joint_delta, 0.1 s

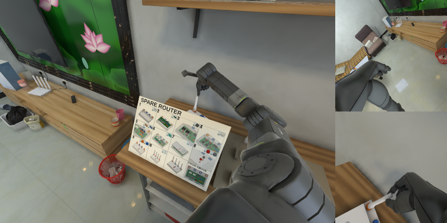R joints 33 65 -15 78 34 -76 50, 483 -648 178, 4 -5 -100, 58 -81 7, 0, tips 14 38 124, 17 58 126, 7 44 73, -10 41 66, -21 40 59. L joints 55 111 -18 125 101 -81 36, 296 417 426, 0 0 -100, -98 -17 0, 96, tips 15 12 123, 21 -106 124, 4 -106 125, -13 -107 122, -28 -104 102. Torso joints 319. Base. Head -39 40. Camera 67 -55 638, 58 -48 -66, -63 -77 1

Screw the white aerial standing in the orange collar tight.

R500500500501500500501500t503497500i498503500m500500500r500500500l499500500 L500500499500500500500500 B500500500
